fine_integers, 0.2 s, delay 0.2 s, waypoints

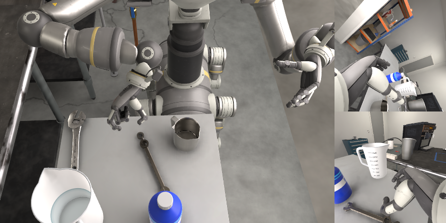R 589 -205 128, 64 18 -74, 31 -95 4, 28, tips 13 11 91, 13 68 92, 5 36 62, -8 33 55, -18 33 50. L 562 180 269, 26 -96 8, -92 -22 33, 81, tips 13 10 103, 18 -89 104, 3 -89 105, -11 -90 102, -24 -88 86. Camera 1018 -126 858, -55 3 -84, 4 100 0
58936,-20489,12784,-28219,-4736,-10917,2823,1288,1114,9089,1290,6765,9161,546,3628,6222,-805,3344,5546,-1805,3302,4960,56180,18042,26875,14279,-7543,11925,8060,1259,1028,10332,1776,-8898,10427,335,-8947,10526,-1057,-9014,10208,-2359,-8787,8574

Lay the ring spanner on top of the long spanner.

done
